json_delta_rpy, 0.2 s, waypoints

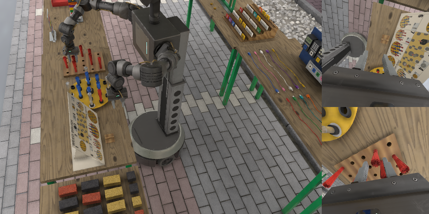R 537 -416 936, 0 0 -100, 91 -42 0, 42. L 420 320 1123, 0 0 -100, 98 -19 0, 42. Base. Camera 703 1362 2343, -31 -58 -75, -90 43 4

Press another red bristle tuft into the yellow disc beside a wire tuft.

{"right": {"position": {"x": 0.0, "y": 0.0, "z": -42.0}, "rotation": {"roll": -0.1, "pitch": -0.2, "yaw": -0.2}}, "left": {"position": {"x": -0.1, "y": -0.8, "z": 0.3}, "rotation": {"roll": 0.0, "pitch": -0.1, "yaw": 0.4}}, "base": {"forward": -0.4, "left": 0.0, "turn_left": 0.0}}
